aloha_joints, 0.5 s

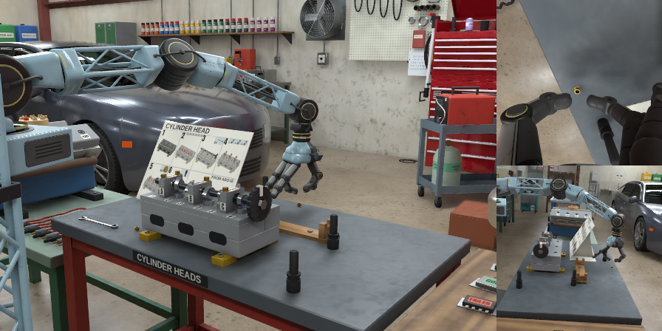R joints 19 82 -38 39 41 67 173, 854 -473 55, -1 0 -100, -80 60 1, 23, tips 0 -24 158, 30 125 157, 0 22 160, -30 123 158. Torso joints 609. Camera -809 -1011 524, 89 39 -21, 40 -92 0
[0.333, 1.434, -0.658, 0.688, 0.708, 1.174, 3.022, 0.15, 0.000, -0.024, 0.158, 0.030, 0.125, 0.157, 0.000, 0.022, 0.160, -0.030, 0.123, 0.158, 0.609]

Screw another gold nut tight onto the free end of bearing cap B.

[0.330, 1.461, -0.697, 0.671, 0.763, 1.170, 3.006, 0.15, 0.000, -0.024, 0.158, 0.030, 0.125, 0.157, 0.000, 0.023, 0.160, -0.030, 0.125, 0.158, 0.609]
